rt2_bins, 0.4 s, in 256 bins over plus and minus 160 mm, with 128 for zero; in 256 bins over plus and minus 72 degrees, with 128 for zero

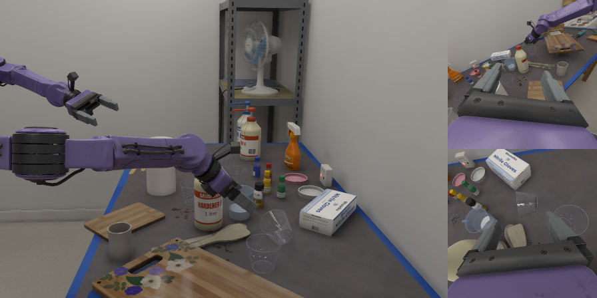R 682 -468 951, 73 -10 -68, -23 -97 -10, 94. L 476 8 1108, 42 -89 -20, -87 -33 -36, 83. Camera 97 -1255 1391, 53 79 -30, 84 -55 1

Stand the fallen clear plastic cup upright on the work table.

0 158 121 101 138 129 112 1 128 128 128 128 128 128 30
